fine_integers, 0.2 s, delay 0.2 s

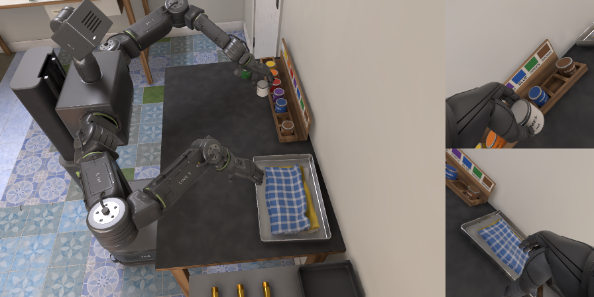R 500 -291 151, 5 0 -100, 100 0 5, 72, tips 13 -3 104, 17 82 105, 3 82 105, -11 82 102, -23 82 89. L 631 161 121, 8 -1 -100, -99 10 -8, 39, tips 13 -13 105, 18 -65 105, 3 -63 105, -11 -57 102, -23 -59 92. Base. Camera 431 -829 998, 1 62 -79, 100 -8 -5
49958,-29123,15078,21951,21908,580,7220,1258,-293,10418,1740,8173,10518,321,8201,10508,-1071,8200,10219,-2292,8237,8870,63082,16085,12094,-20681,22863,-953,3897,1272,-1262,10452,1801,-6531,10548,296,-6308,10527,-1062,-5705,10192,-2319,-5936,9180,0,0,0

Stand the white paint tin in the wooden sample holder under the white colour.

49954,-29128,15097,21950,21903,587,7284,1264,-375,10416,1721,8247,10524,326,8206,10503,-1076,8204,10215,-2285,8255,8865,65414,24831,12772,-21496,22102,-904,2381,1472,-3253,10040,1685,-5331,10331,404,-5704,10425,-1065,-5699,10195,-2317,-5921,9179,-13,-14,-1
